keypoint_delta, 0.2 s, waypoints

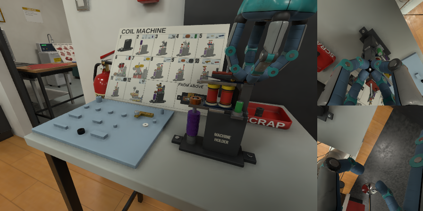R 345 -30 121, 0 100 0, 75 -1 -67, 30, tips 0 -21 111, 94 0 111, 0 22 111, -93 0 111. L 148 48 230, -4 100 6, -28 4 -96, 9, tips 0 11 121, 11 0 121, 0 -12 122, -11 0 122. Base. Head 22 24. Camera 215, 0 41 91, 100 0 0

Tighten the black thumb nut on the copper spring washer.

R500500500504500497497500503t500500500i503500497m500500500r497500497 L500500500503500508499500491t500487492i481500488m500519487r520500487 B500500500 E499497
